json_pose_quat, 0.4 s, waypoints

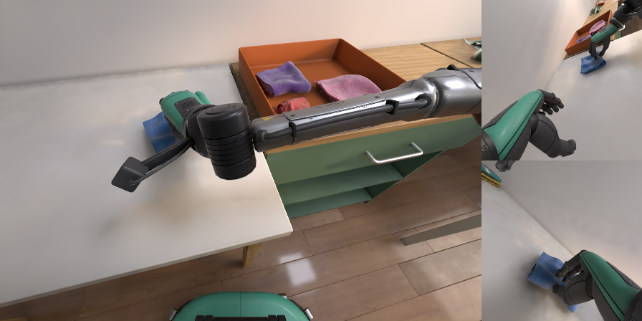R 512 126 832, 39 25 -89, 73 49 46, 4, tips 17 35 124, 23 55 126, 3 53 126, -13 49 122, -28 49 110. L 415 470 932, 12 -9 -99, -82 55 -15, 66, tips 15 -6 124, 21 -88 125, 4 -88 125, -12 -88 121, -27 -88 110. Base. Head 0 32. Camera 244 0 1089, 60 0 -80, 0 -100 0
{"right": {"position": [0.512, 0.126, 0.832], "rotation": [0.115, 0.457, 0.857, 0.210], "gripper": 0.004, "thumb": [0.017, 0.035, 0.124], "index": [0.023, 0.055, 0.126], "middle": [0.003, 0.053, 0.126], "ring": [-0.013, 0.049, 0.122], "little": [-0.028, 0.049, 0.110]}, "left": {"position": [0.415, 0.470, 0.932], "rotation": [0.033, -0.468, 0.880, -0.068], "gripper": 0.066, "thumb": [0.015, -0.006, 0.124], "index": [0.021, -0.088, 0.125], "middle": [0.004, -0.088, 0.125], "ring": [-0.012, -0.088, 0.121], "little": [-0.027, -0.088, 0.110]}, "base": [0.000, 0.000, 0.000], "head": [-0.001, 0.559]}

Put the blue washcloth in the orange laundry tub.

{"right": {"position": [0.524, 0.130, 0.864], "rotation": [0.106, 0.463, 0.860, 0.187], "gripper": 0.000, "thumb": [0.020, 0.072, 0.106], "index": [0.019, 0.034, 0.116], "middle": [0.005, 0.042, 0.121], "ring": [-0.012, 0.048, 0.121], "little": [-0.028, 0.050, 0.109]}, "left": {"position": [0.415, 0.470, 0.931], "thumb": [0.015, -0.007, 0.124], "middle": [0.004, -0.087, 0.125], "little": [-0.028, -0.089, 0.110]}}
